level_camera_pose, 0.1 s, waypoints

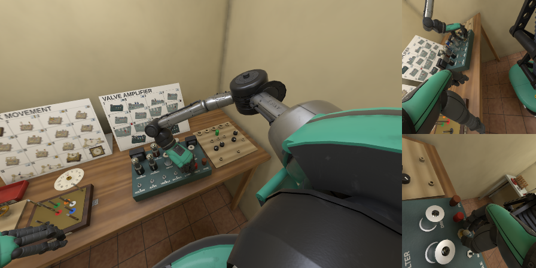R -61 503 332, -1 100 0, 89 1 -45, 16, tips 15 31 124, 23 62 125, 6 62 125, -10 40 66, -22 39 60. L -379 425 17, 0 100 0, -62 0 -79, 96, tips 15 12 123, 21 -106 124, 4 -106 125, -13 -107 122, -28 -104 102. Base. Head -37 42. Camera 588, 1 68 73, 100 -1 0
R485626333499600500589501455016t500500500i500500500m500500500r500500500l500500500 L405606254500600500438500421096t500500500i500500500m500500500r500500500l500500500 B500500500 E500500

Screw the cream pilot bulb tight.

R485626333500600501600500492015m500499500r500500499 E501499
